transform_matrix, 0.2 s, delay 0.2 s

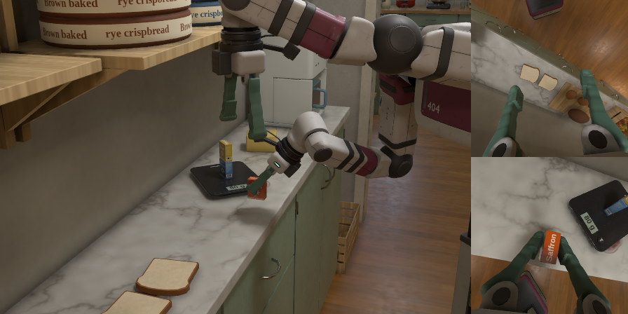R 329 -403 959, 46 -46 -76, -71 -70 0, 21. L 524 -53 1242, 0 0 -100, 0 100 0, 100. Camera 894 753 1505, -38 -86 -34, -91 41 -2
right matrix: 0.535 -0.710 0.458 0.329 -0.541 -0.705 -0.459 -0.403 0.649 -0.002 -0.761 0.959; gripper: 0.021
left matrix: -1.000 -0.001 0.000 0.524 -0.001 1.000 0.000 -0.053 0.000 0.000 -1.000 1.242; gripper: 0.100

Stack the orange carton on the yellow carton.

right matrix: 0.526 -0.722 0.449 0.329 -0.550 -0.692 -0.468 -0.410 0.648 -0.001 -0.761 0.963; gripper: 0.018
left matrix: -1.000 -0.001 0.000 0.525 -0.001 1.000 0.000 -0.053 0.000 0.000 -1.000 1.242
